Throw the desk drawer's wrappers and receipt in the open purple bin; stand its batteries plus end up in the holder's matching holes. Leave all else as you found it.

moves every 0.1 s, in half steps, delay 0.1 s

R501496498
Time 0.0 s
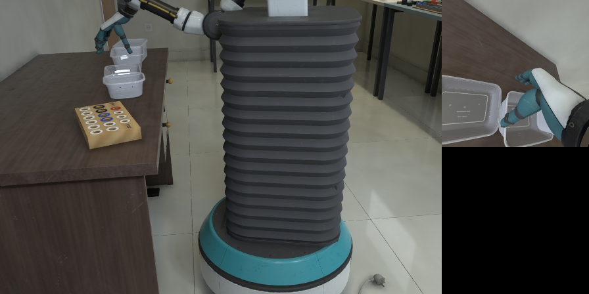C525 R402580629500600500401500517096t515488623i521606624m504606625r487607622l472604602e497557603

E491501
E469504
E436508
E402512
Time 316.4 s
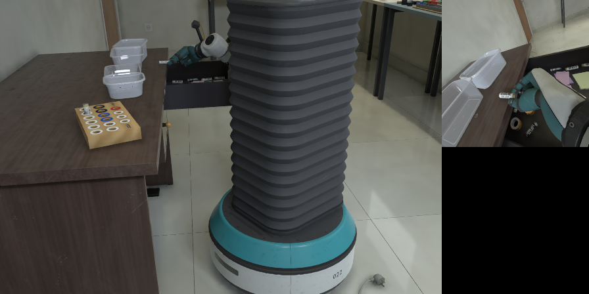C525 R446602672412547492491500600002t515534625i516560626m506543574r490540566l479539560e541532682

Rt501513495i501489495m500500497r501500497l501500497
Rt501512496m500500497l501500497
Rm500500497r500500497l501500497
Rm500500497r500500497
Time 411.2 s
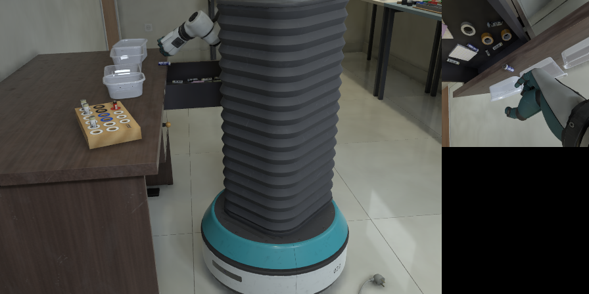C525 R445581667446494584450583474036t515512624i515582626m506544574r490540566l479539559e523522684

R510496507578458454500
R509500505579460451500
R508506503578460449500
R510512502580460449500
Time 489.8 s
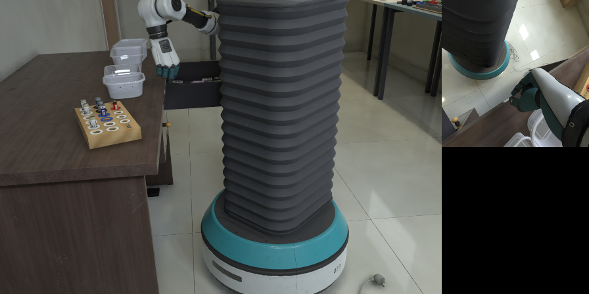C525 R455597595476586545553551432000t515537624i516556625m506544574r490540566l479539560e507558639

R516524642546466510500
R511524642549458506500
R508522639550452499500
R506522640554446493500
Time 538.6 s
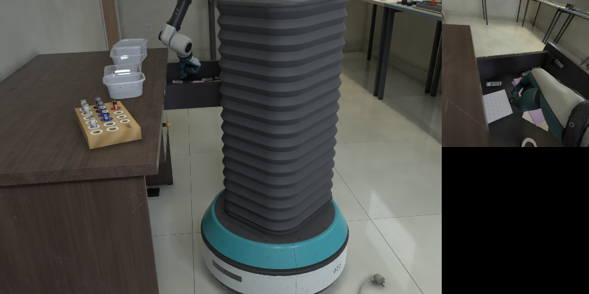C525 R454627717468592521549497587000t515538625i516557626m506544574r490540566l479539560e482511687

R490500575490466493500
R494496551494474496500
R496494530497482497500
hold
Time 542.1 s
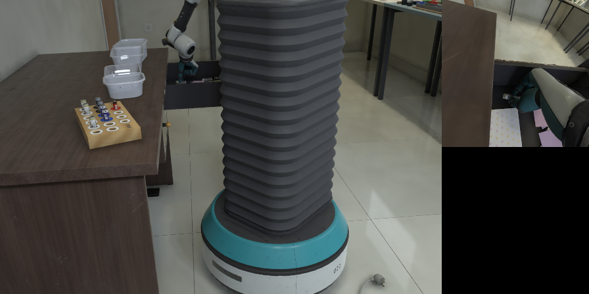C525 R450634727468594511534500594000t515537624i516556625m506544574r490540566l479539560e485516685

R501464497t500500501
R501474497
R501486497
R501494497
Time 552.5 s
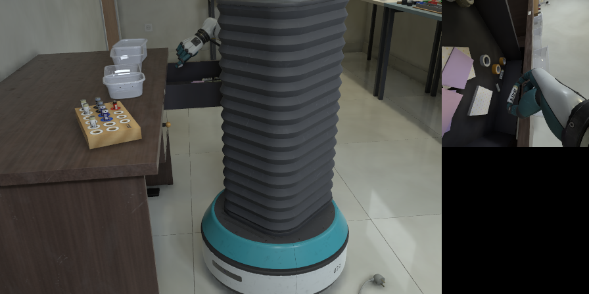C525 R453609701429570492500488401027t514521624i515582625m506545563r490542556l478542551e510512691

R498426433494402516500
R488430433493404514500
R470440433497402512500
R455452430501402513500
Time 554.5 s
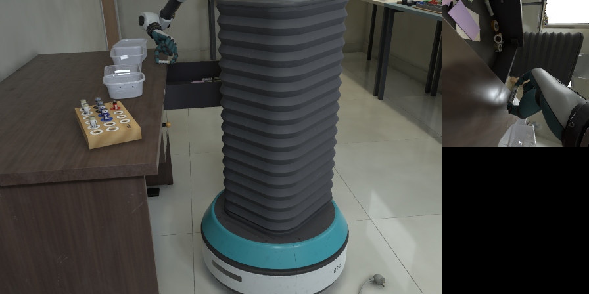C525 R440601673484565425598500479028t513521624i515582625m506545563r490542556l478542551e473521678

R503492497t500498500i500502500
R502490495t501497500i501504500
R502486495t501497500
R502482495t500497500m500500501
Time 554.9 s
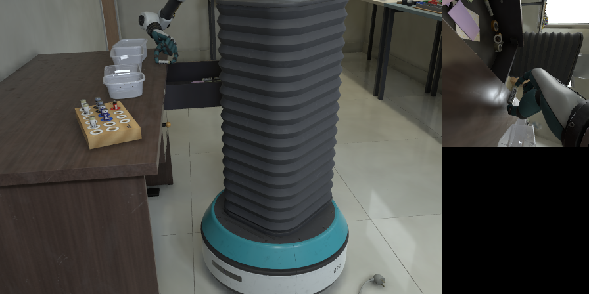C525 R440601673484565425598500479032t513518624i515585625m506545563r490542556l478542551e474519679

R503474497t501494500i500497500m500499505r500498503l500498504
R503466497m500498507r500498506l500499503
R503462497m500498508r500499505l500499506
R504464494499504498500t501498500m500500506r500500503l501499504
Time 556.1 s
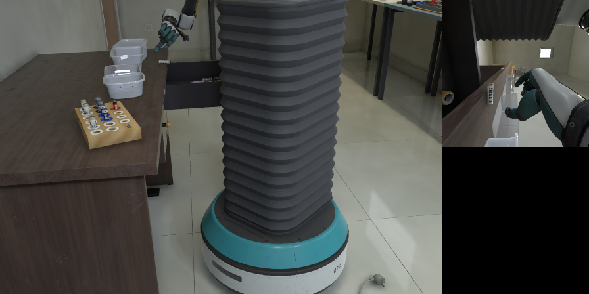C525 R437587670440553440542457420037t515512624i516582625m506544574r490540566l479539559e490506691

R484484494444580468500
R487484499440576468500
R488484503433572469500
R491486504428570471500
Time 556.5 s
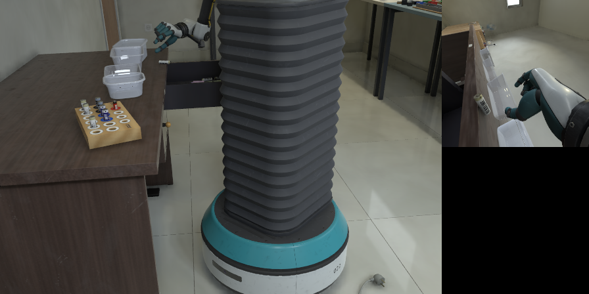C525 R433584671424546454491422438037t515512624i516582625m506544574r490540566l479539559e501510691

R494488505424566473500
R496492506423560475500
R499494507418558478500
R503498507415556481500
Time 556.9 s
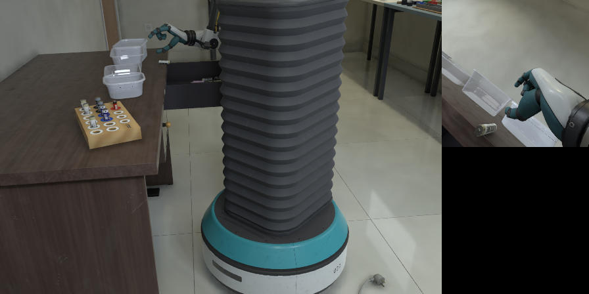C525 R432583673414537464462408496037t515512624i516582625m506544574r490540566l479539559e509514690

R509502505414556484500
R511508504416554485500
R516514502416554489500
R521518497417554491500
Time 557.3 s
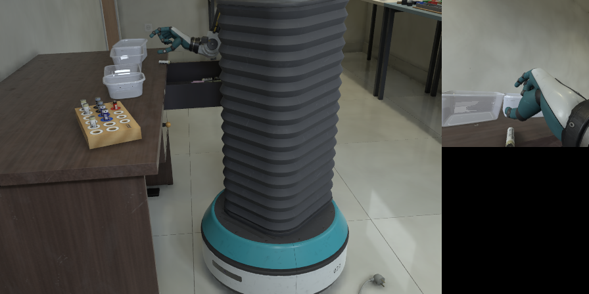C525 R435585675406528479465428560037t515512624i515582625m506544574r490540566l479539559e514518688

R527522492418556493500
R532526488421558494500
R538528483425558494500
R540528477433554493500
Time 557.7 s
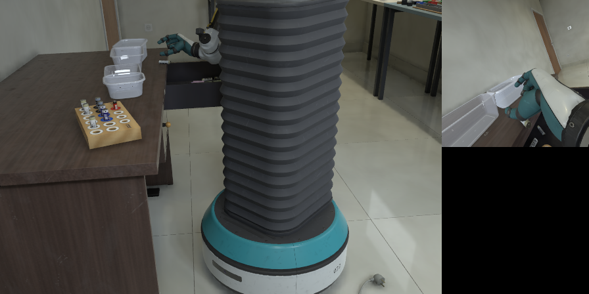C525 R440589674403525499490466593037t515512624i515582625m506544574r490540566l479539559e514522685

R538526476446548492500
R533522476459540492500
R524516480471530493500
R518510486481520493500
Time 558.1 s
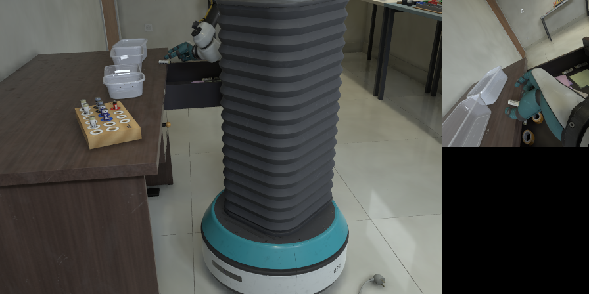C525 R447595670407532518518498598037t515512624i516582625m506544574r490540566l479539559e511525684

R509504491489510496500
hold
hold
hold
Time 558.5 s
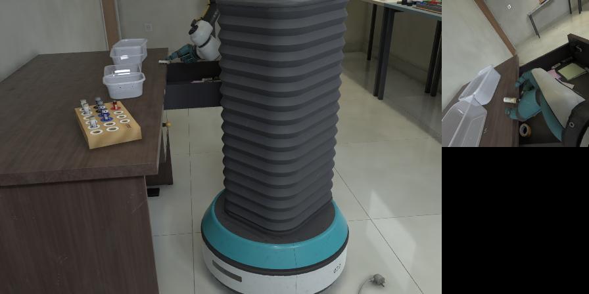C525 R448595670408534520521501598037t515512624i516582625m506544574r490540566l479539559e510525684

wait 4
R491508500502512499500t500506500i499494500
R480520500502520499500t500512500i499488500
R479526498500518500500t500512500i500488500
R488522499t500510500i500489500
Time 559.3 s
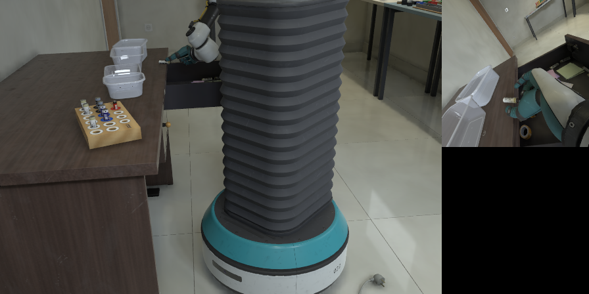C525 R446599670410534528530500595022t515521624i515572625m506544574r490540566l479539559e507529680

R497516499t501500500i500498500
R499512498t501504499i501494499m500500498r500500498l500500499
R501506497t500502500i500498500m500500501r500500501l500500501
Rm500500501r500500501l500500501
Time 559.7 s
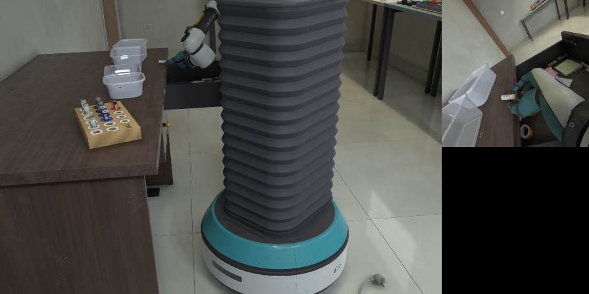C525 R445602670410534529531500595014t517526624i516566625m506544573r490540565l479539559e508531679

Rt499499500i500502500
Rt499504499i501496499m500500499r500500499l500500499
Rt499509498i501491498m500500497r500500497l501500497
hold
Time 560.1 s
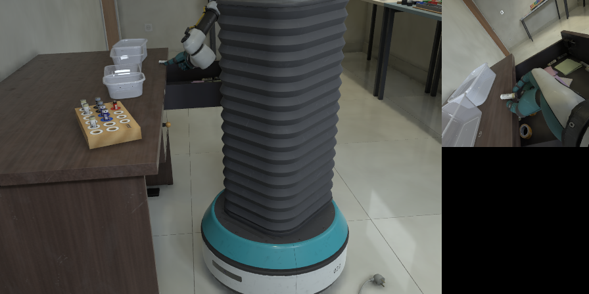C525 R445602671411534529531500595006t517531623i516560624m507544572r490540564l479539558e508531679

Rt499507499i501493499m500500497r500500497l501500497
Ri500497499m500500497r500500497
Rt499501500i500499500m500500497r500500497l500500498
Rt498500500i499500500m500500497r500500497l500500498
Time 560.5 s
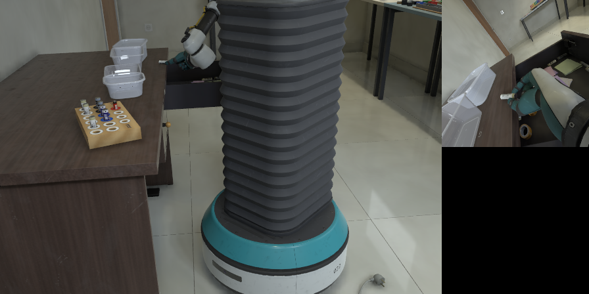C525 R445602671411534529531500595004t517533623i516559624m507544568r490540561l479539555e508531679

Rm500500497r500501498l500501498
Ri500499500
Rr499502499
Rt498501500i500498500r499501500
Rm500500501
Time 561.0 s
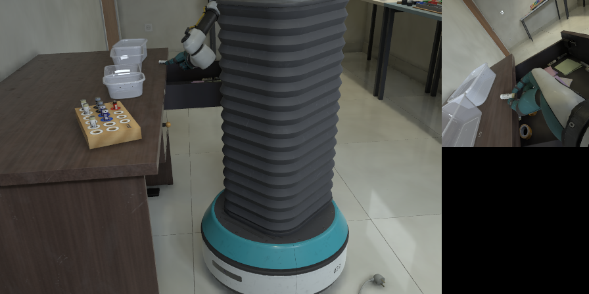C525 R445602671411534529531500595004t517533623i516560624m507544566r490541559l479540554e508531679

R499496498
Rt499503500i501496499
R499496498m500500499r500501499
Rt499504499l500501499
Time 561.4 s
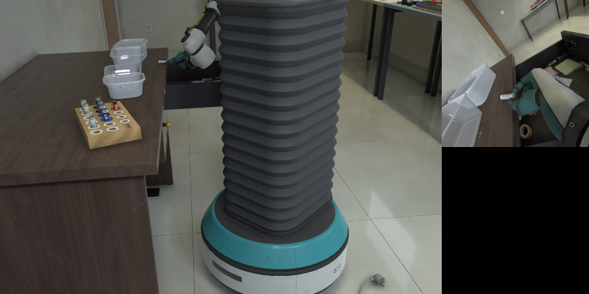C525 R445602671411534529531500595004t516533624i516559624m507544567r490541559l479540554e507531679

Ri500495499
Rt499502499i500497499
Rl500500501
Rt500503499m500500501r500499501
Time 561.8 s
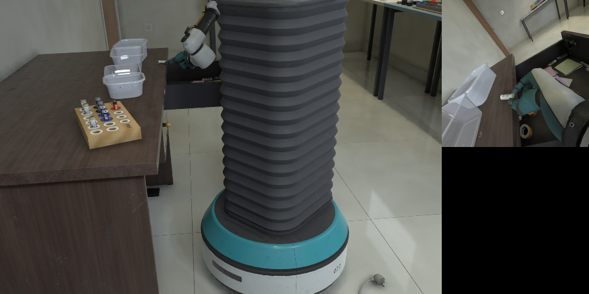C525 R445602671411534529531500595004t516533624i516559624m507544566r490542558l478541553e507531679

hold
hold
R501476497
R499454494500500504500
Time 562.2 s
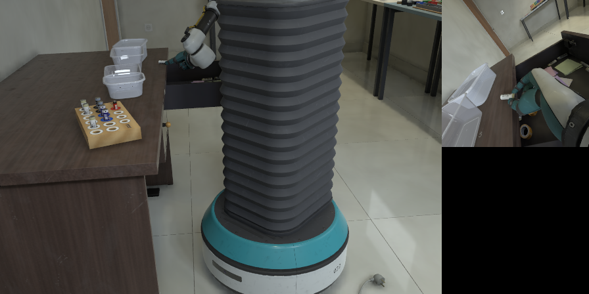C525 R445599671411534529531500595004t516533623i516559624m507544566r490541559l478541554e507530679

R489434481498494525500
R475426463496484550500
R462420445496472563500t500505499i500495499
R454418431498462564500t501506499i501494499m500501499r500501499l501500499
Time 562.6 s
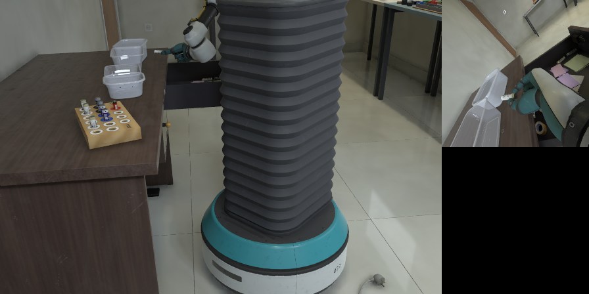C525 R439585663401505516517511598003t516533623i516559625m507544566r490541559l478541554e509529681

R448422418506452557500t501507498i501493498m500501498r500501498l501500498
R444426409513446549500t501508498i501492497m500501497r500501498
R447432401523446542500t501509498i502491497r500501498l500501498
R451434395530444537500
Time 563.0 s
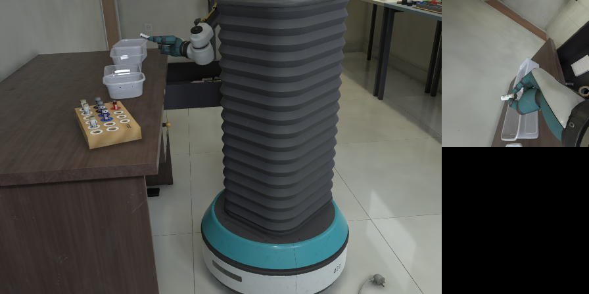C525 R430571647404477486485504599003t516533624i516558624m507545564r490543557l479541552e516534676

R459440389535446535500r500501499
R463444383540446535500t501509497i501491497
R469452378543450533500
R474454374546450534500
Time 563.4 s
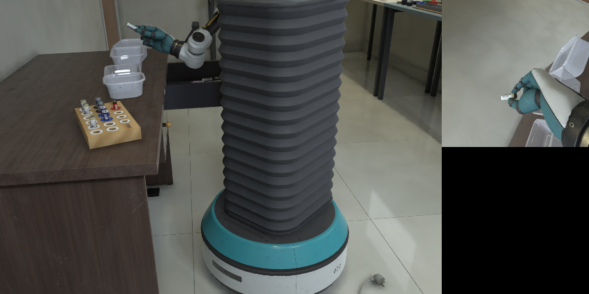C525 R423559621425465443452469582003t516534624i516558625m507545563r490543556l478542551e516539671

R479460371549454535500
R483462369550456537500
R487466370552460538500
R490468366554462542500
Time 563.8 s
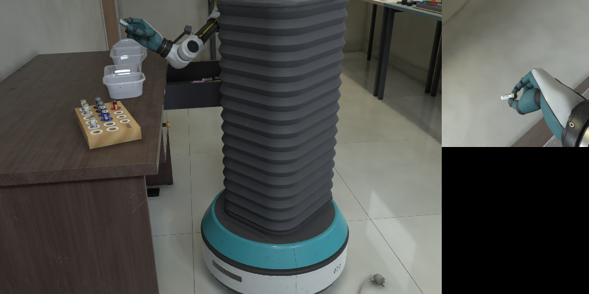C525 R421552595454474415445433551003t516534624i516558625m507545563r490543556l478542551e510544666

R491474368555466545500
R494476369555470550500
R495480373557474553500
R496484375557476558500
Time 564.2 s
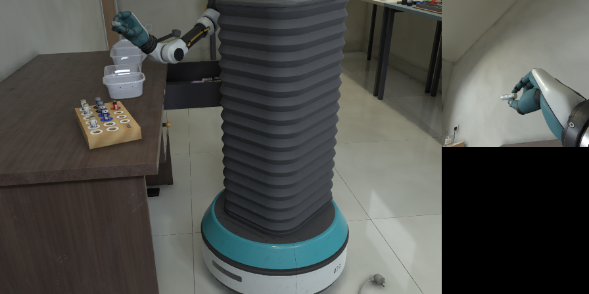C525 R421549572475492404462409517003t516534624i516558625m507545563r490543556l478542551e499549658

R494488380556478560500
R493494382555480563500
R494502384553480564500
R494510384551480565500
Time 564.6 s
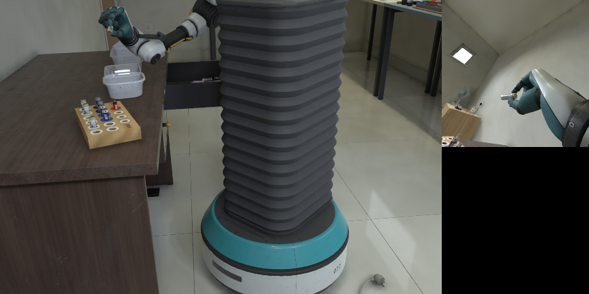C525 R420549547486523404508403476003t517534624i516558625m507545563r490543556l478542551e486552647

R494518384549478561500
R495526382550474557500
R494532384551472550500
R494536384553470544500
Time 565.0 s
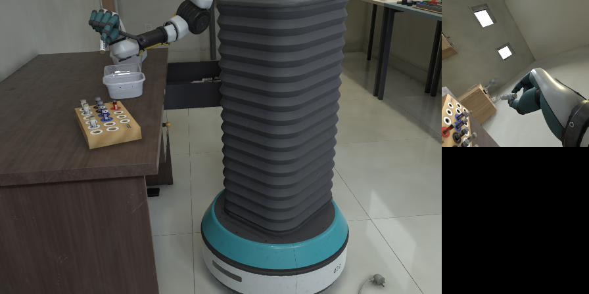C525 R420555528489545411543422455003t517534624i516558625m507545563r490543556l478542551e472553628

R494540389558470537500
R493542391563472533500
R493542398568476529500
R494542404571480525500
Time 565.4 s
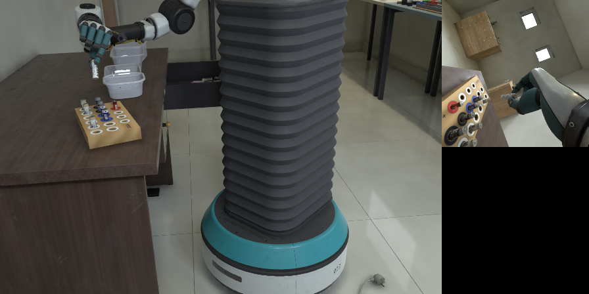C525 R418565507490574434567456441003t517534624i516558625m507545563r490543556l478542551e461546603

R497540416571484525500
R499542430568490524500
R501548453551494521500
R502554475531496515500
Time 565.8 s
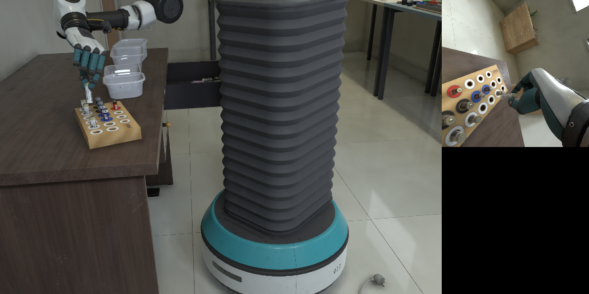C525 R417577494480594471577496436003t517534624i516558625m507545563r490543556l478542551e456534581

R502548495514498507500
R502534499
R503518501t502507498i501492498
Rt502503499i500496499
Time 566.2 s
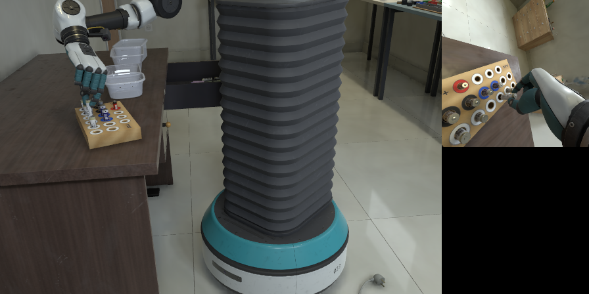C525 R417583494479594475577500436003t517534624i516558625m507545563r490543556l478542551e456532578

Rt501502500i500497499m499500501r500499501l500499501
Rm499499502r500499502l500499502
Rt499504499m500499503
Ri500496499r500499502l501499502
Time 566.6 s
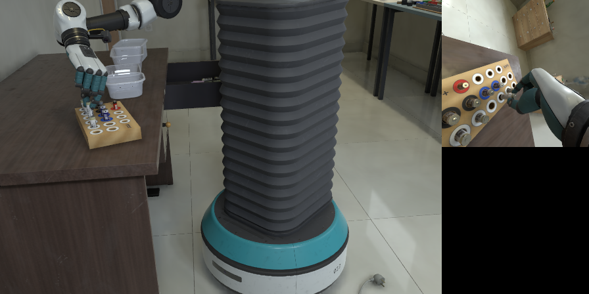C525 R417583494479594474577500436003t518533624i516559625m507544566r490542558l478541553e456533578

hold
hold
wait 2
R503496503
hold
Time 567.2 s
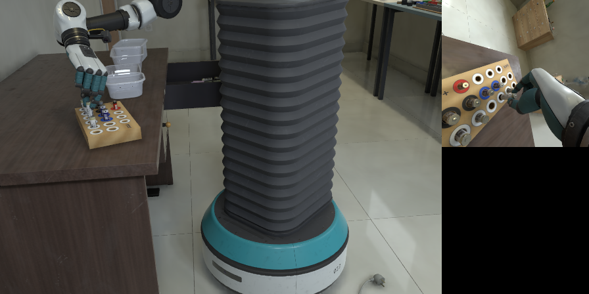C525 R417583494479594474577500436003t517533624i516559625m507544566r490541559l479540554e456533578

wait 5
R503498501
hold
hold
hold
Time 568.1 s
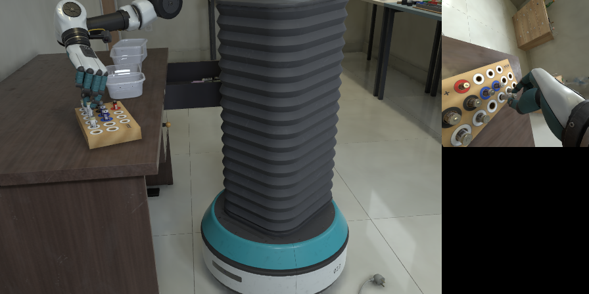C525 R417584494479594474577500436003t517533624i516559625m507544566r490541559l479540554e456533578

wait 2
R502496499
R502498499
R501500497
R504502498
R504504498
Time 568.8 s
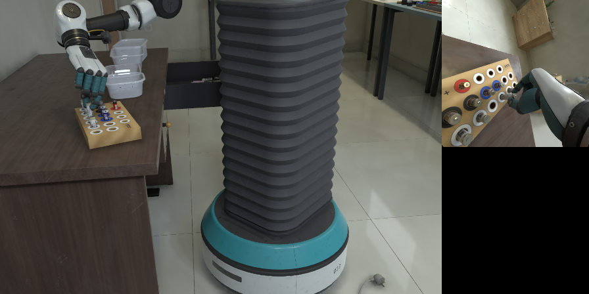C525 R417584494479594474577500436003t517533624i516559625m507544566r490541559l479540554e456532578

R503506501
hold
hold
hold
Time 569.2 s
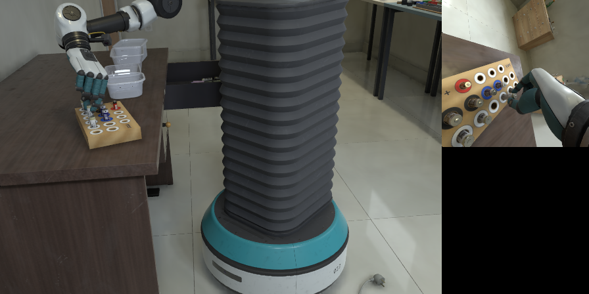C525 R417585494479594474577500436003t517533624i516559625m507544566r490541559l479540554e456532578

R502502499t499503499
R502508499
R502512499
R503512501
R503508501
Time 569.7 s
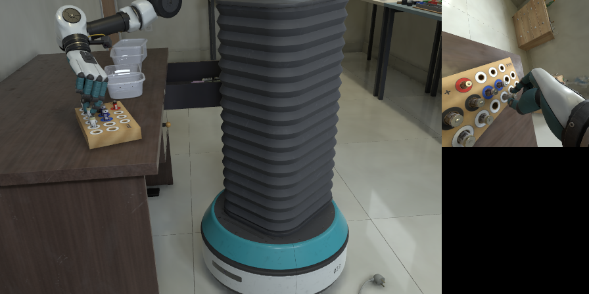C525 R417588494479594474577500436003t517533624i516559625m507544566r490541559l479540554e456532577

R503506501
hold
hold
hold
